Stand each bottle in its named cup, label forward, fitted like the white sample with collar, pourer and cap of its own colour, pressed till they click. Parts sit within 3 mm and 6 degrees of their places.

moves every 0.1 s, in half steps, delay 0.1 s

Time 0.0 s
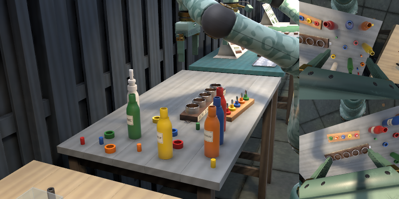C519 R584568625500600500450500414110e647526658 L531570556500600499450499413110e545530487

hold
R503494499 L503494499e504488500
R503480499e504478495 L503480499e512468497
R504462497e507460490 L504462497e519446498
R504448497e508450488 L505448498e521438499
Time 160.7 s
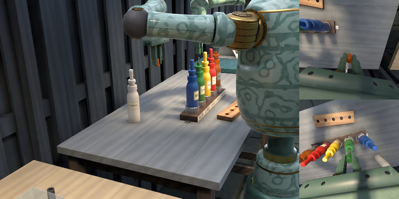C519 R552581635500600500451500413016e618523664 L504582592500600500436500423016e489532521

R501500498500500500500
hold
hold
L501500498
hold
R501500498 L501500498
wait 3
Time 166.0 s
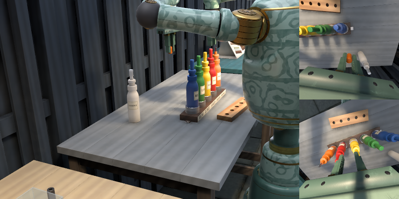C519 R574576660501600500442500418032e643520682 L521575621500600500428500430016e501528552

B516432460
B516432459
B515435460
B514439463
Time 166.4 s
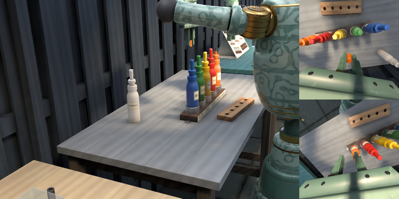C519 R604576688500600500433500426032e675520701 L548575656500600500421500439016e519528589

B513444467
B512452471
B510461476
B507471483
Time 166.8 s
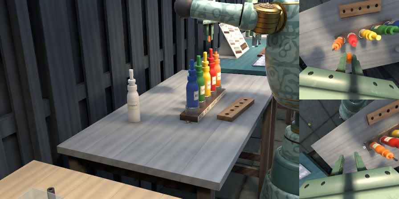C519 R632576708500600499426500433032e704520715 L573575682500600500415500447016e537528619

B504482489
B502492495
hold
hold
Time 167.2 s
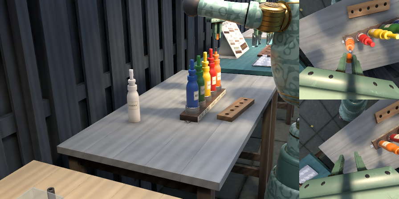C519 R643576715500600499424500435032e714520719 L583575691500600500413500450016e545528629

hold
hold
hold
hold
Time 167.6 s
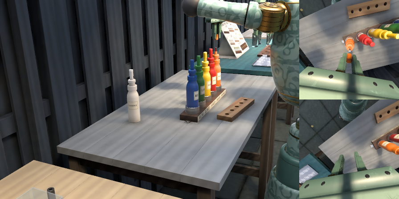C519 R643576715500600500424500435032e714520719 L582575690500600500413500450016e545528629

L499502497
L499514497
L499528497
L497536496
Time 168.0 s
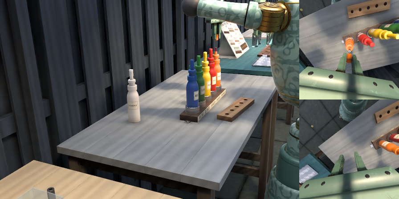C519 R642576715500600500424500435032e714520719 L582577690500600500413500450016e545529628

L497538496
L496530498
L498522499
L501518498
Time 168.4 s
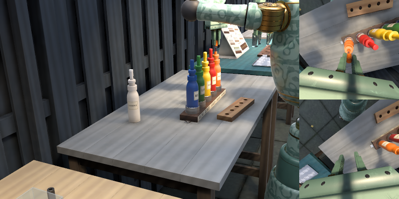C519 R642576715500600500424500435032e714520719 L581585690500600500413500450016e544534628

L501520498
L500522500
L500522500
L501524498
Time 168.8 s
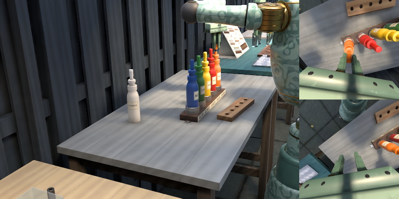C519 R642576715500600500424500435032e714520719 L581588690500600500413500450016e543535628

L501522498
L501518498
hold
L499512497
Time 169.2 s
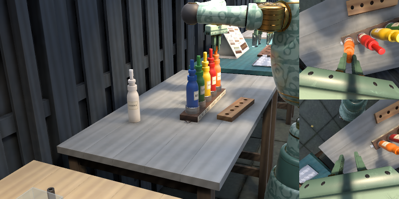C519 R643576714500600500424500435032e714520719 L582591690500600501413500450016e543537628

L499506497
L499504497
hold
hold
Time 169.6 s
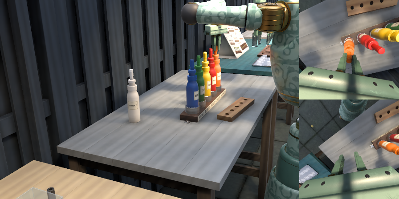C519 R643576715500600500424500435032e714520719 L581591690500600500413500450016e543536628

L500500500500500500500
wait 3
L501500498500500500516
hold
hold
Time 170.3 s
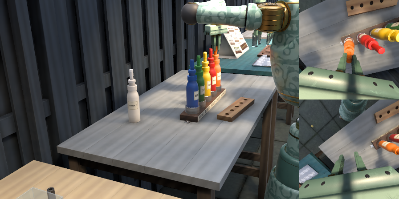C519 R643576715500600500424500435032e714520719 L581591690500600500413500450016e543536628

hold
hold
L501494498
L501486498
L501468498
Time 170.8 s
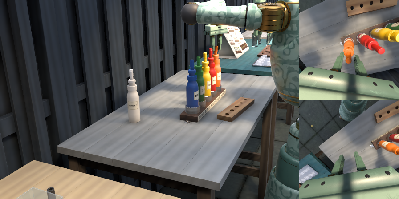C519 R642576715500600500424500435032e714520719 L581590690500600500413500450032e543536628

L501450498
L503440484
L504440464
L502452445
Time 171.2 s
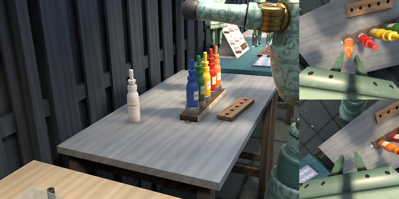C519 R642576715500600500424500435032e714520719 L582581689500600500413500450032e544531627

L502464432
L503476439
L503486457
L504494478
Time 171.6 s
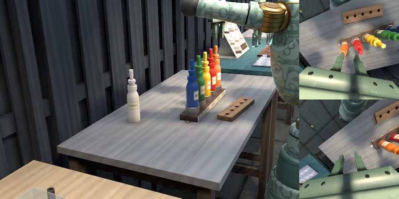C519 R642576715500600500424500435032e714520719 L582573677500600501413501450032e541527617

L502498492
hold
hold
hold
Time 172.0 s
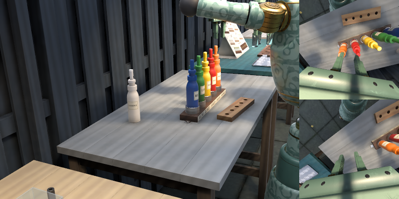C519 R642576715500600500424500435032e714520719 L582572674500600500413500450032e541527615

hold
hold
hold
hold
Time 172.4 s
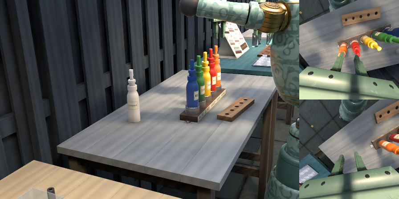C519 R642576715500600500424500435032e714520719 L582572674500600500413500450032e541527615

hold
hold
hold
hold
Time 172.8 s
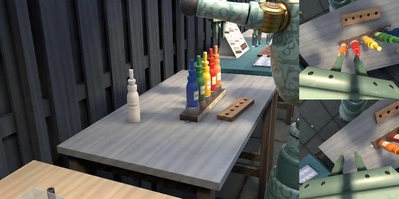C519 R642576715500600500424500435032e714520719 L582572674500600500413500450032e541527615

done
